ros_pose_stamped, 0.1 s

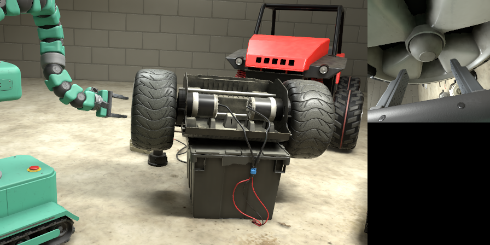R 628 -37 410, 95 -23 -23, -29 -25 -93, 71. Camera -382 -1277 765, 73 64 -25, 67 -74 5
pose: {position: {x: 0.6277, y: -0.0367, z: 0.4102}, orientation: {x: -0.575, y: 0.533, z: -0.542, w: 0.302}}
gripper: {position: 0.0710}

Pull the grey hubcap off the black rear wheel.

pose: {position: {x: 0.6347, y: -0.0387, z: 0.4088}, orientation: {x: -0.575, y: 0.534, z: -0.542, w: 0.302}}
